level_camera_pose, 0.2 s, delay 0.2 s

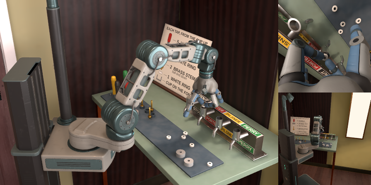R 273 890 1539, 0 100 0, -56 0 83, 11, tips 0 -15 127, 106 0 152, 0 15 127, -106 0 152. Base. Camera 1011, -1 46 89, 100 2 0
R568723635500600500444500583011t500500500i500500500m500500500r500500500 B500500500

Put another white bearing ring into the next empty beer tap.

R568724635500600500444500583008t500502499m500498498r499500500
